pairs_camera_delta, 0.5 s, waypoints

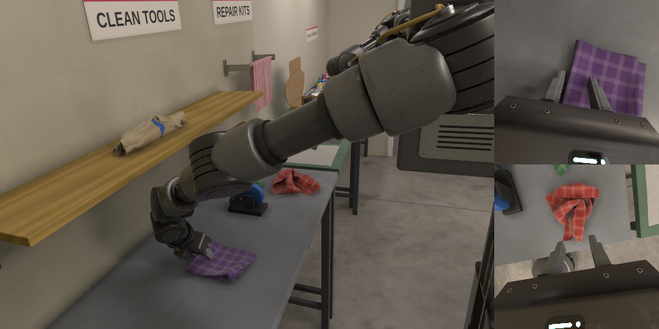R 249 -74 1321, -24 84 48, 38 -38 85, 42. L -127 250 1027, 29 54 79, 91 10 -40, 41. Base. Camera 637, -8 -92 -38

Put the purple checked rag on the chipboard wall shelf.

R: position x=+0 y=+0 z=+0 | L: position x=+5 y=+3 z=-1 rotation rx=+0.4 ry=-0.1 rz=+0.1 grip=-13 | base forward=+0 left=+0 turn_left=+0.0
